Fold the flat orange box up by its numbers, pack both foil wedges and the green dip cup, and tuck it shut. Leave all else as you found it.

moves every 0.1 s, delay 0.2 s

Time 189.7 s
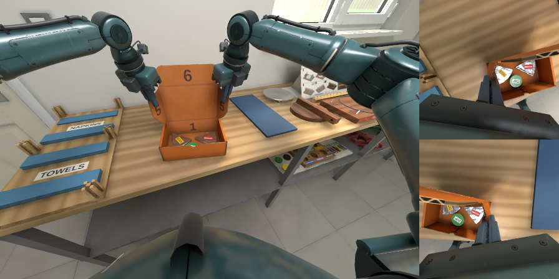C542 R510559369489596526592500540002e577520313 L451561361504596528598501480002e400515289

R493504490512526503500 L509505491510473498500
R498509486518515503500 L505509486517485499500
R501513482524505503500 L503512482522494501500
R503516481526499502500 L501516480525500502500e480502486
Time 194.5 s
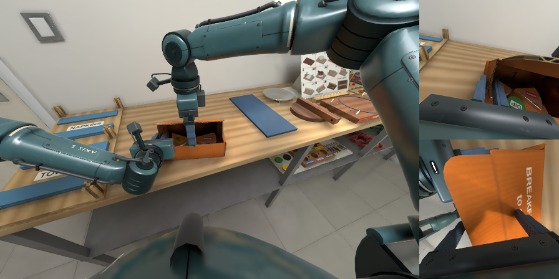C542 R484568336500600500489500599110e553502309 L456581345489529595599499512024e396529290

L501495487
L502491471499502501500
L491490472492510507500e476480475
L476493484484520514500e452464444
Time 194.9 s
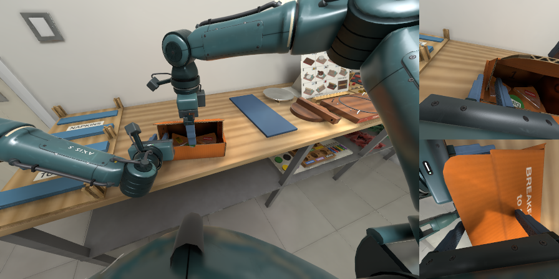C542 R484568336500600500489500599110e553502309 L456579339490530595599500510026e394529289

L469495493480525517474e449463427
L475496501480525515500e468469437
L483496509482523514500
L486497513483521513500
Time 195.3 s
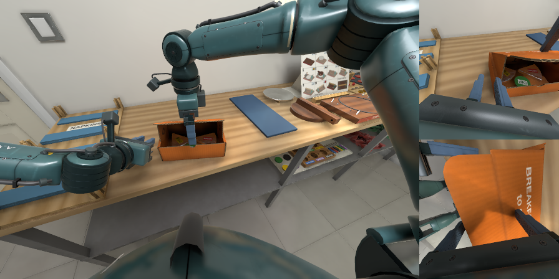C542 R484568336500600500489500599110e554502309 L446577335510554584595519477015e377515264

L487497514486520512500e511467489
L491497517490519509500e509481498
L495499518493519507500e507493505
L495500519494518506500e505500509
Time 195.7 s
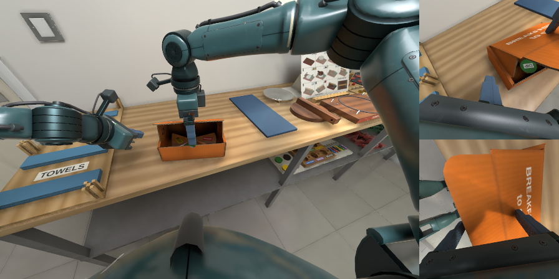C542 R484568336500600500489500599110e553502309 L440576341521572566580526446000e380503258

L495500519495518506500e500510511
L496500520495519506500e495522514
L496501522496523505500e494534519
L496502525497526504500e497538523
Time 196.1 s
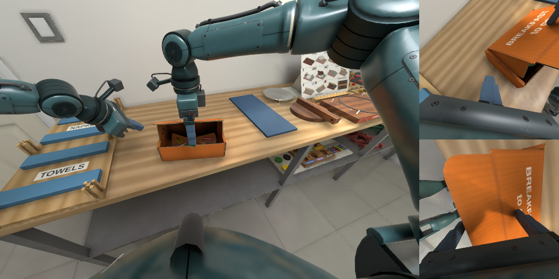C542 R484568336500600500489500599110e553502309 L438576350531579552560526424000e380507263

L495503527497528503500e504537528
R500501499 L498503530497526503500
R500504497499500500500 L504506539498521502500
R500506495498500500500 L510508546499516502500
